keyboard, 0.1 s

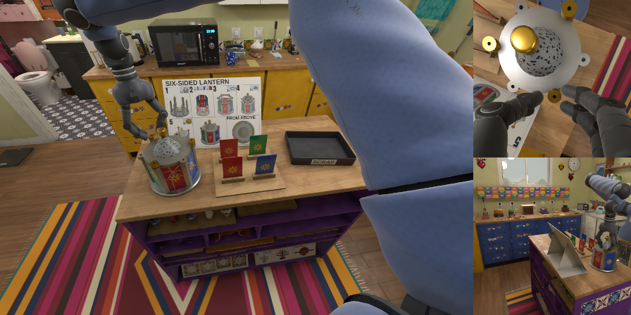R -301 372 536, 9 99 -7, -89 5 -45, 28, tips 0 -26 176, 15 25 178, -15 25 178. Camera 555, 0 68 73, 100 0 0

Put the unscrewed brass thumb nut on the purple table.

> s1 i1 e9 l1 x1
